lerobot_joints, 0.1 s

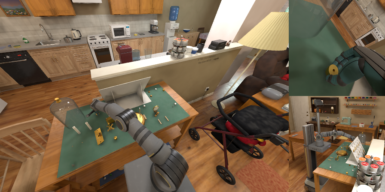R joints -24 70 12 44 -28 32 25, 639 319 33, 0 0 -100, 94 33 0, 24, tips 13 19 105, 18 57 105, 3 55 105. Torso joints 582. Base. Camera 17 129 710, 68 -27 -68, -37 -93 0
{"j1.pos": -24.3, "j2.pos": 69.7, "j3.pos": 12.0, "j4.pos": 44.3, "j5.pos": -27.8, "j6.pos": 31.6, "j7.pos": 24.6, "grip.pos": 30, "thumb_x.pos": 12.8, "thumb_y.pos": 19.1, "thumb_z.pos": 104.7, "index_x.pos": 17.8, "index_y.pos": 56.6, "index_z.pos": 105.3, "middle_x.pos": 3.4, "middle_y.pos": 54.5, "middle_z.pos": 105.4, "t1.pos": 582.3, "forward.pos": 0.0, "left.pos": 0.0, "turn_left.pos": 0.0}

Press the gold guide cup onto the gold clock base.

{"j1.pos": -24.3, "j2.pos": 69.5, "j3.pos": 12.0, "j4.pos": 44.5, "j5.pos": -27.7, "j6.pos": 31.7, "j7.pos": 24.6, "grip.pos": 10, "thumb_x.pos": 12.8, "thumb_y.pos": 27.1, "thumb_z.pos": 103.7, "index_x.pos": 17.8, "index_y.pos": 51.6, "index_z.pos": 105.3, "middle_x.pos": 3.5, "middle_y.pos": 54.6, "middle_z.pos": 104.5, "t1.pos": 582.3, "forward.pos": 0.0, "left.pos": -0.1, "turn_left.pos": 0.0}
